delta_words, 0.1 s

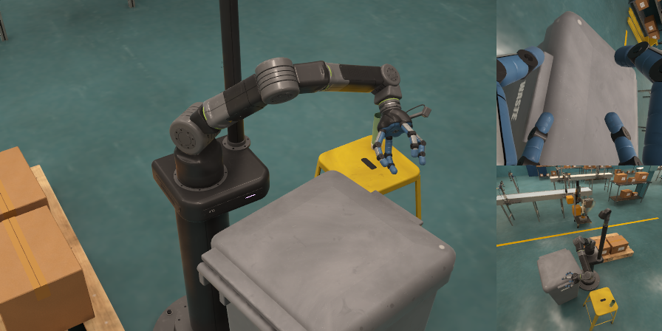R 380 1197 1509, 14 50 -85, -94 -20 -27, 97, tips 0 -57 147, 57 0 147, 0 57 147, -57 0 147. Camera 2183, -2 62 78, 100 4 0

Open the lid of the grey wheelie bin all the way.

R right 21 down 40 away 26 tipnear 7 ccw 3 tipright 2t500500500i500500500m500500500r500500500
